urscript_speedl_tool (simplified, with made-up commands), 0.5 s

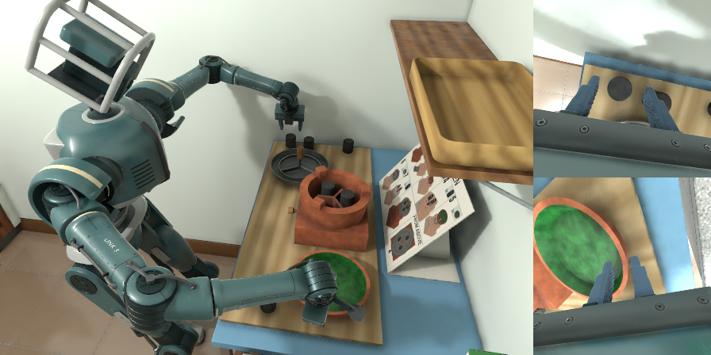R 114 790 519, 13 93 34, -33 36 -87, 24. L 85 773 1328, 8 91 42, 98 0 -18, 62. Base. Camera 876, -1 61 79, 100 2 0

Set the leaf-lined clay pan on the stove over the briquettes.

right: speedl(in_tool([0.000, 0.000, 0.000, 0.00, 0.00, 0.00]), a=5)
right: rq_move(198)
left: speedl(in_tool([-0.026, -0.001, 0.055, 0.00, 0.00, 0.00]), a=5)
left: rq_move(110)
set_base([0.000, 0.000, 0.000])
